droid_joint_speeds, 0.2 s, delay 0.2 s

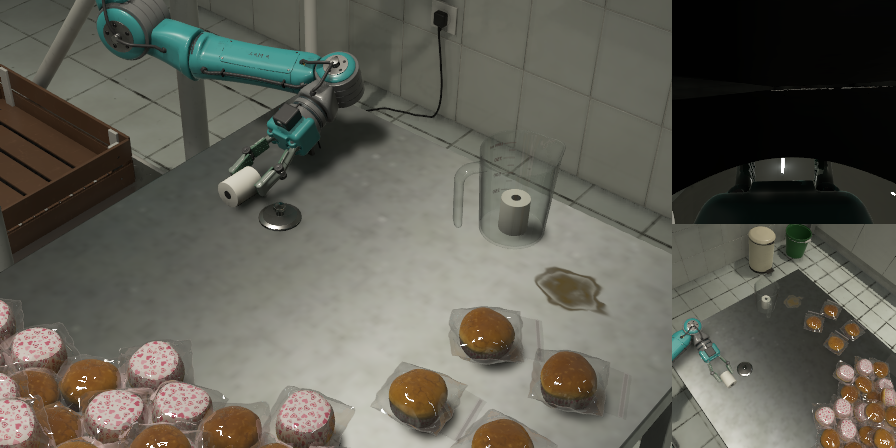R joints -18 11 82 -69 -108 -86, 799 -56 26, 0 -93 -36, 100 0 0, 46. Camera 1850 -1048 1093, -51 59 -63, 75 66 0

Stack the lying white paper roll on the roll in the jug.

[0.00, 0.00, 0.00, 0.00, 0.00, 0.00, 0.67]
